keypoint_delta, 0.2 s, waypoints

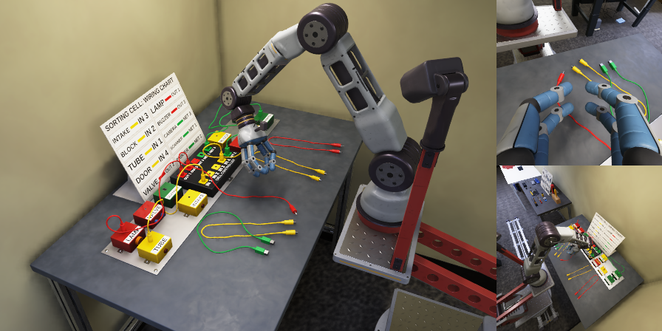R 35 799 1049, 34 70 -62, -76 -18 -62, 18, tips 18 -17 146, 18 17 146, -18 17 146, -18 -17 146. Base. Camera 930, -1 60 80, 100 2 0

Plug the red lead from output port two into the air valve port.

R539531493510469470495473475i500501500m500500500r500499500 B500500500
